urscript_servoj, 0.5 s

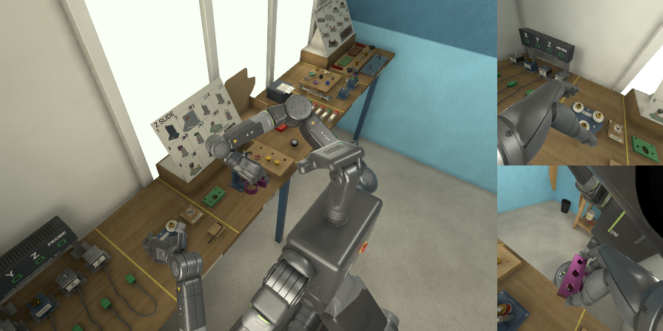R joints 122 8 -108 83 -37 114 62, 355 -67 236, 7 -25 -97, -96 -26 0, 62, tips 14 -3 124, 15 102 125, 7 45 63, -10 43 56, -22 41 51. L joints 11 61 14 137 52 -76 94, 440 300 215, 49 -59 -64, -77 -64 0, 96, tips 15 12 123, 21 -106 124, 4 -106 125, -13 -107 122, -28 -104 102. Torso joints 284. Base. Camera -114 524 1145, 43 -51 -74, -78 -63 -2
servoj([2.1217, 0.1387, -1.8766, 1.4570, -0.6372, 1.9896, 1.0823]) # right
rq_move(91) # right
set_thumb([0.014, -0.003, 0.124]) # right
set_index([0.015, 0.102, 0.125]) # right
set_middle([0.007, 0.045, 0.063]) # right
set_ring([-0.010, 0.043, 0.056]) # right
set_little([-0.022, 0.041, 0.051]) # right
servoj([0.1965, 1.0694, 0.2367, 2.3859, 0.9028, -1.3222, 1.6478]) # left
rq_move(0) # left
set_thumb([0.015, 0.012, 0.123]) # left
set_index([0.021, -0.106, 0.124]) # left
set_middle([0.004, -0.106, 0.125]) # left
set_ring([-0.013, -0.107, 0.122]) # left
set_little([-0.028, -0.104, 0.102]) # left
set_torso([0.284])
set_base([0.000, 0.000, 0.0000])

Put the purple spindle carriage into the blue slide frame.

servoj([2.1210, 0.1315, -1.8761, 1.4479, -0.6360, 1.9936, 1.0822]) # right
rq_move(131) # right
set_thumb([0.018, 0.041, 0.121]) # right
set_index([0.017, 0.057, 0.126]) # right
set_little([-0.021, 0.041, 0.051]) # right
servoj([0.1890, 1.0666, 0.2436, 2.3808, 0.9042, -1.3171, 1.6407]) # left
set_base([-0.020, -0.041, -0.0743])
